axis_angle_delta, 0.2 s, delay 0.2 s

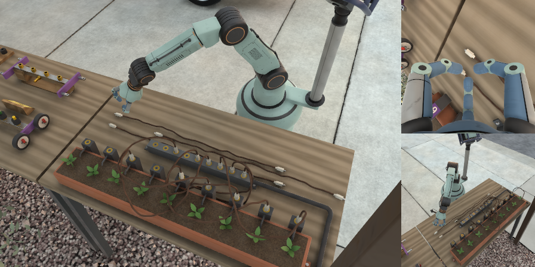R 364 -513 940, 3 -53 -84, -7 84 -54, 22, tips 0 -19 133, 16 10 133, -16 10 133. Base. Camera 1103 230 1908, -57 -30 -77, -42 90 -3

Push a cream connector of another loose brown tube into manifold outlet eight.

position: 0.2 -0.8 -3.4; rotation: -0.47 -0.12 0.87 5.0; gripper: 2.2; index: 0.0 0.1 -0.1; middle: 0.0 0.0 -0.1
base: 0.0 0.0 0.0
